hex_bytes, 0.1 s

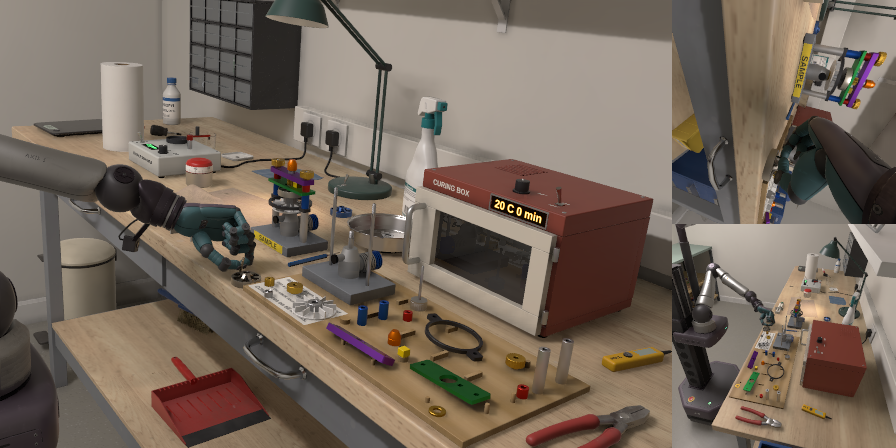R -117 435 1080, 68 50 -54, 63 -2 77, 0, tips 18 38 106, 19 52 108, 7 43 68, -10 42 60, -21 40 54. Base. Camera 456, 2 31 95, 100 -7 0

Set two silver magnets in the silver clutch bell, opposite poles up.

7FF7FF7FB7FB77E804FEF800800800800800800800800800800800800800800800800800800
